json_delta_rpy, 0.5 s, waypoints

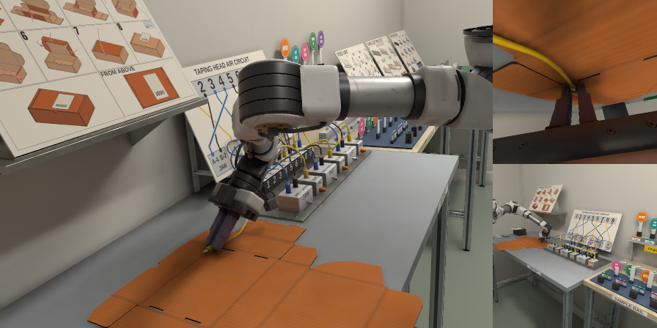R 741 102 19, 21 68 -71, -96 29 -1, 11. Base. Camera 219 797 458, 50 -81 -30, -86 -50 -9

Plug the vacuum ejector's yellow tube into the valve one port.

{"arm": {"position": {"x": -7.7, "y": -7.7, "z": 21.5}, "rotation": {"roll": -2.1, "pitch": 0.6, "yaw": 1.4}, "grip": 0.00}}
